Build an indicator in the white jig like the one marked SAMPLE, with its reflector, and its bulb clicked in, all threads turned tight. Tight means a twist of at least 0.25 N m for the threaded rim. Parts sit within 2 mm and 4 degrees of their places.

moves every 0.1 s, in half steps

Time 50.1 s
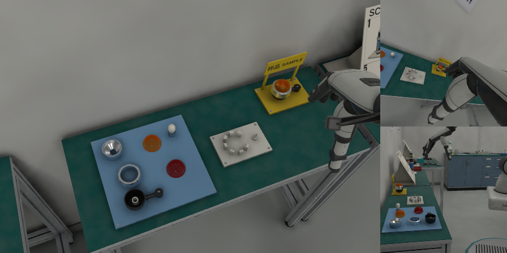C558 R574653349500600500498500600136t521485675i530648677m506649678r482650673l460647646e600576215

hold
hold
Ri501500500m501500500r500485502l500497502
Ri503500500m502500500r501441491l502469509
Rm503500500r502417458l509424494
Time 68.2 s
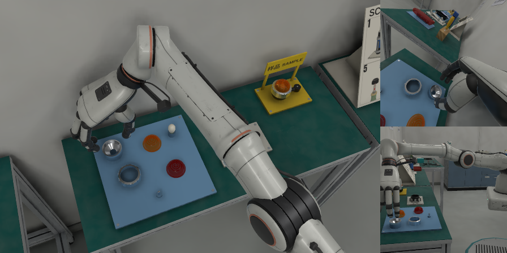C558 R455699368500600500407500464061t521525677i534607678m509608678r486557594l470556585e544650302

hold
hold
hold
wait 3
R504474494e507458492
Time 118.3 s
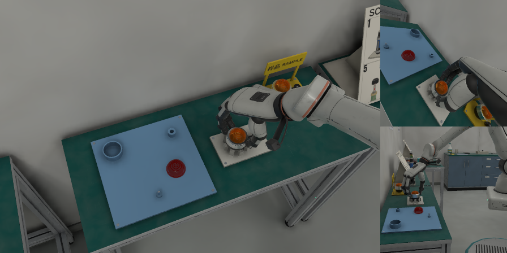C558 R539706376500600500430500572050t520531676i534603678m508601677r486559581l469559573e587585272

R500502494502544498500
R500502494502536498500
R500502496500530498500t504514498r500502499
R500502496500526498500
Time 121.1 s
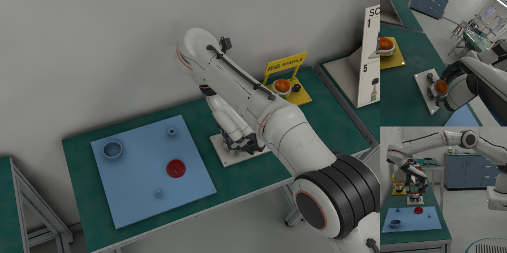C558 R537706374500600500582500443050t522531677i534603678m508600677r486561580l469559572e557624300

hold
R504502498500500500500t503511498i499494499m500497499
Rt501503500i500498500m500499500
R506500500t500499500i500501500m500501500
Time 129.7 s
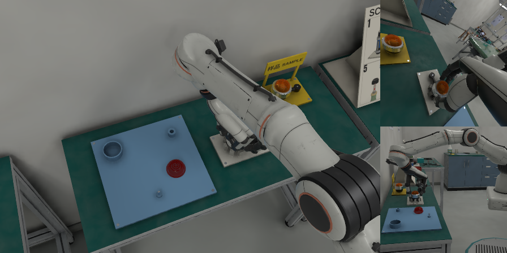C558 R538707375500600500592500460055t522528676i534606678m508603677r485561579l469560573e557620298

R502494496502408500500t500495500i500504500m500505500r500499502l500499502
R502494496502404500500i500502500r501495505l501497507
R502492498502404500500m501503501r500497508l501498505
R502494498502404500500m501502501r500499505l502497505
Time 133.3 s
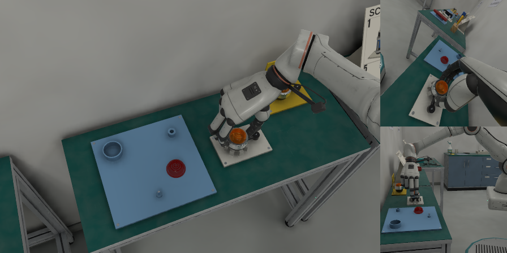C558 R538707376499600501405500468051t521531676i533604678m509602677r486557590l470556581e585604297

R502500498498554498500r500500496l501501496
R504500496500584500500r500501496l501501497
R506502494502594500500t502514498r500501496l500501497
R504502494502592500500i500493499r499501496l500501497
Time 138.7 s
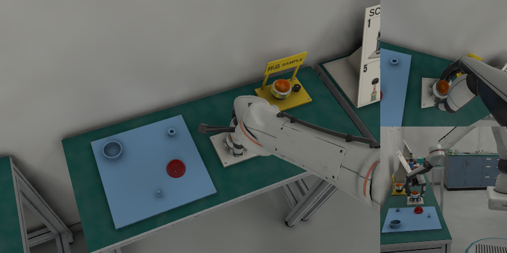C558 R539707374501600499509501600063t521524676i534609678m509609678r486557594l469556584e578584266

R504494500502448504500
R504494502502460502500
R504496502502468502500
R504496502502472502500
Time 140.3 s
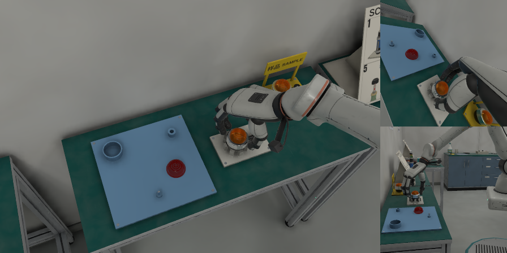C558 R539707376501600501418500557063t521524676i534609678m509609678r486557594l469556584e587586274

R502500500498418502500
R500500500498410502500
R500500500498406502500t500505500i500495500m500494500
R502500498496406500500t500511500i500490500m500489500
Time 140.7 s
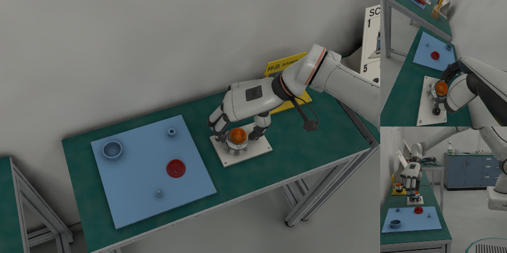C558 R538707376500600502400500492058t521527676i534606678m509605678r486557594l469556584e587596288

R504500498496426500500t500507499i500498500m500497499r500500499
R502502498496462500500t501514498i499495499m500495498r500500496l501500497
Rt501523495i499490498m500492497l501501496
Ri499488498m500491497r500500496
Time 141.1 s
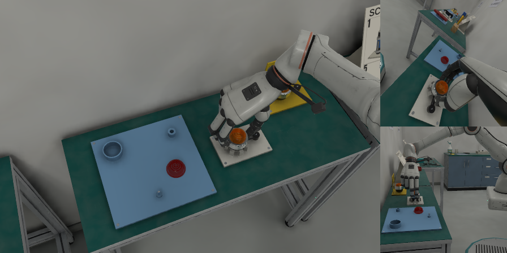C558 R538707376499600501405500467050t521531676i534604678m509602677r486557590l470557581e585604296

Rt501524495i499487498m500489497r500500496l501501496
R502500498i499487498r500500496
Rr500501496l501501497
Rt502524495r500501496l500501497
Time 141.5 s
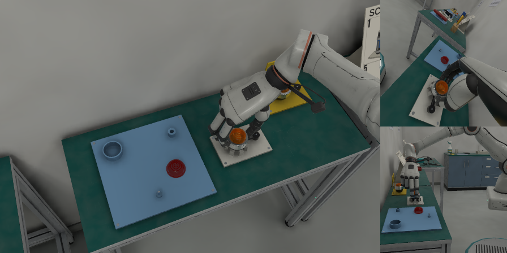C558 R538707376500600500405500468049t521531676i534603678m509601677r486557585l470558577e585605297

hold
Rr499501496l500501497
hold
R502502498500518500500r499502498l500501497
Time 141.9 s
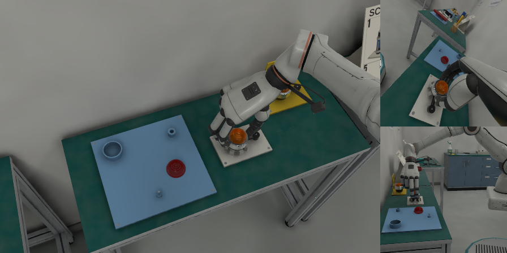C558 R538707376500600500405500469049t521531676i534603678m509601677r486558581l469559574e585605297

R502502498500556500500
R504502496500586500500r500502499
R504502494502596500500
R504502494502592500500
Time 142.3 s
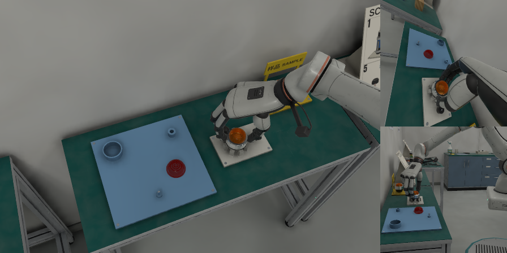C558 R539707376500600499405500530049t520531676i534603678m509601677r486560580l469560572e587593285

R504502494502586500500t504524495r500501499
R504502494504578498500
R502502494504564498500
R502504494502552498500
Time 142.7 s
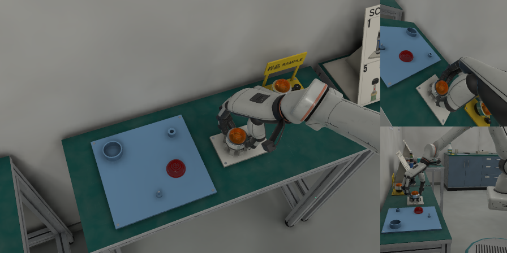C558 R539707376499600499434500575049t520531676i534603678m509601677r486561579l469560572e586585272

R502504494502542498500
R502502494502536498500
R500504496500530498500t505524495m499490498
R500504496500526498500
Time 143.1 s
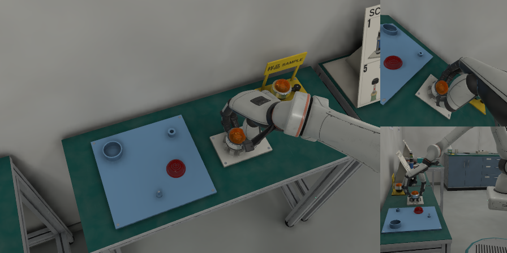C558 R539707376499600500456500590049t521531676i534603678m509601677r486561579l469560572e585583268

R500502496502522498500
R500504496500520498500
R500504496500520500500
R500504496500522500500
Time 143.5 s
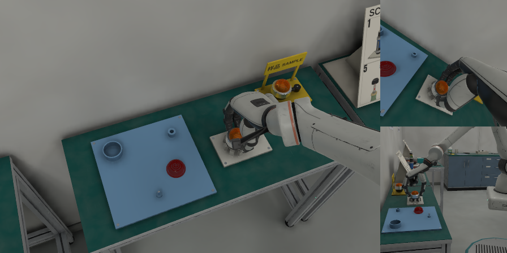C558 R539707375499600500470500596049t521531676i534603678m508601678r486561579l469560572e584583266

R500504496500524498500
R500504496500526498500
R500504496500530500500
R500504496500538500500
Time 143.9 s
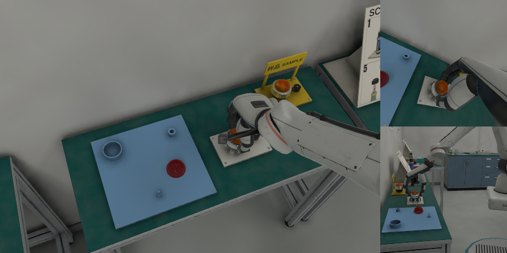C558 R539707375499600500492500600049t521531676i534603678m508601678r486561579l469560572e582583265

R500504496498548498500i498487497m500491497
R500504496500558498500
R498504496500576498500
R498504496500588498500
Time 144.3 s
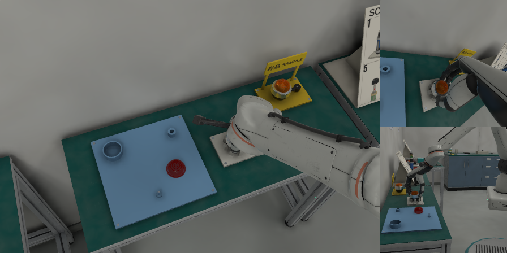C558 R539707375499600501541500591049t522531676i534603678m508600677r486561579l469560572e576585267

R498504496498586498500
R498504498498576498500
R498504498498564498500
R498504498498554498500
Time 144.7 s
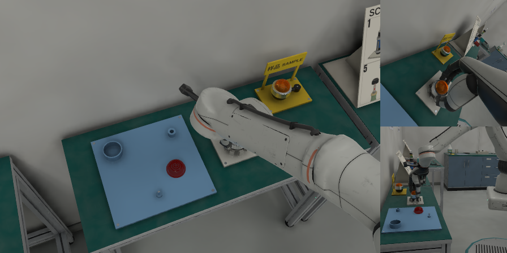C558 R538707374499600501582500558049t521532676i534603678m508601677r486561579l469560572e567592275

R500506498498548498500
R500506498498546500500
R500504496498548500500
R500506496500546500500
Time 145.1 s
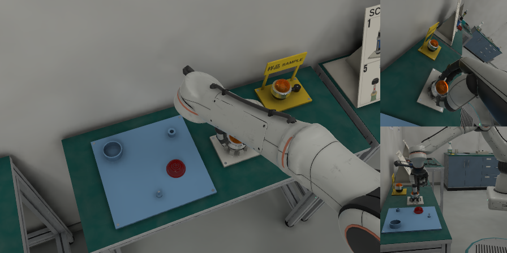C558 R538707374500600501595500530049t521532676i534603678m508601677r486561579l469560572e561599282

R502506498500528500500
R502504496498510500500
Rt508524495m500491498
hold
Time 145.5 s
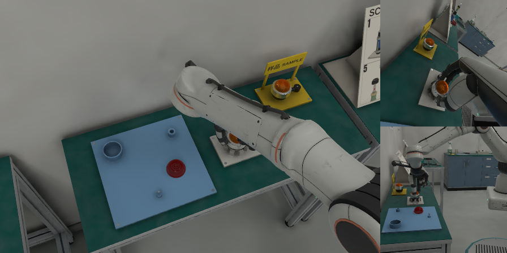C558 R538707375500600501598500519049t519532676i535603678m509601677r486561579l469560572e560602284

R502504496500506500500
R502504496500524500500
R502506496498540500500t509524495i497486498
R502506496498532502500
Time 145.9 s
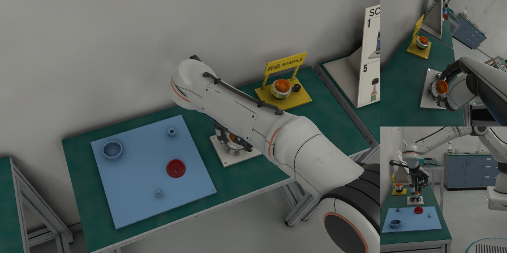C558 R538707374500600501600500502048t517533676i535603678m509601678r486561579l469560572e558606287

hold
Rt512523495i496485497
hold
Rt509518497i497489498m500493499
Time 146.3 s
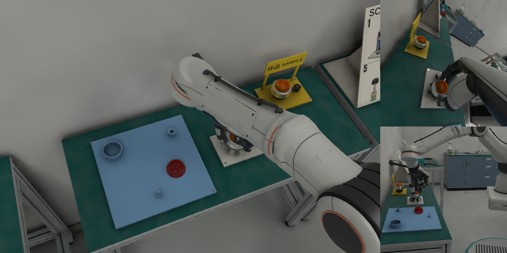C558 R538707374500600501600500500048t518533676i534604678m509601678r486561579l469560572e558607288

R504504498t503506499i500496499m500498499
R504502498t499500500i501500500m500501500
Rt500499500i501501500m500502500
Rt500499500i500502500m500502500
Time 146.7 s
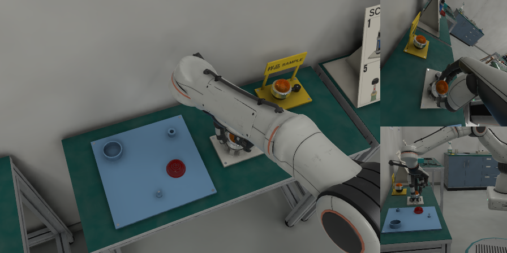C558 R538707374500600500600500499052t517530676i535605678m509602678r486561579l469559572e558607288

Rt500498500i500503500m500503500
R502494498t501494500i499506500m500505500r500499502l500499502
R502472498t503487500i499510500m500510500r500496505l501496504
R502448498t503490500i499507500m500509500r500497508l500499506
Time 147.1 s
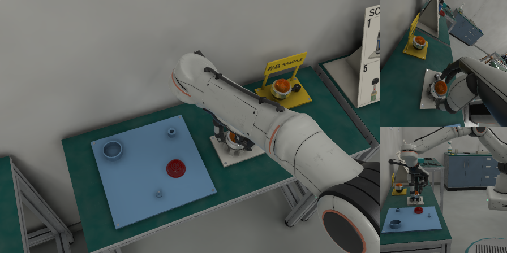C558 R538704374500600500600500498070t519521676i534614678m509611678r486558583l469557575e559606288

R502426494r500499505l501497506
R505416486t501499500r500500503l501499507
R512414469t501500500r500500503l501499506
R520420453
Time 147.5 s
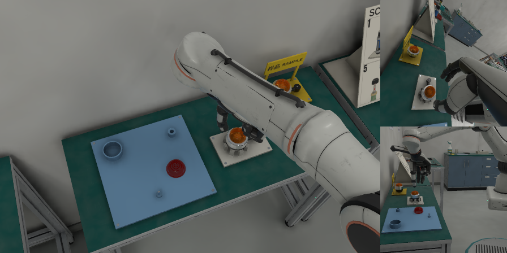C558 R540686370499600501600501499075t521518676i534615678m509614678r486557589l470555583e562599282

R522436450r500500503
R520450455r500500503
R514472473r500500503
Rr500500503
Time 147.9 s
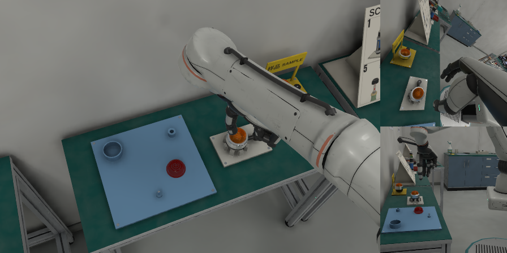C558 R543677362499600501600501499075t521518676i534615678m509614678r486557593l470556584e567591274

R502500498498500498500l500500501
hold
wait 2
R502500498
hold
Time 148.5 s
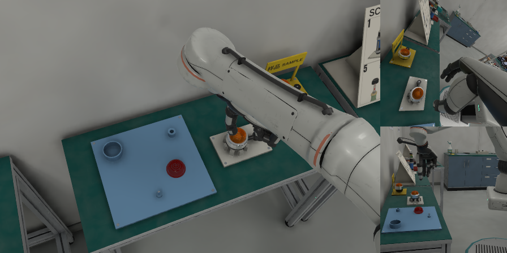C558 R543678363500600500600500499075t521518676i534615678m509614678r486557594l469556585e567592274

hold
hold
hold
hold
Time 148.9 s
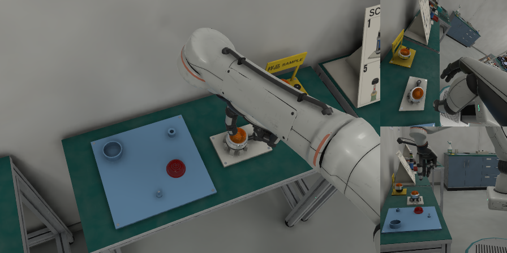C558 R543678363500600500600500499075t521518676i534615678m509614678r486557594l469556585e567592274

hold
hold
hold
hold
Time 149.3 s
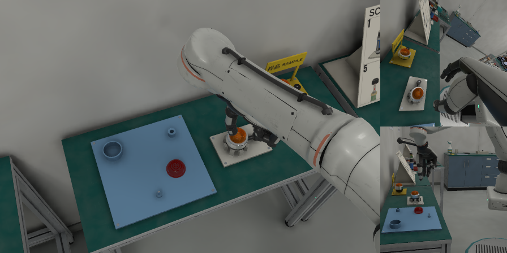C558 R543678363500600500600500499075t521518676i534615678m509614678r486557594l469556585e567592274

done
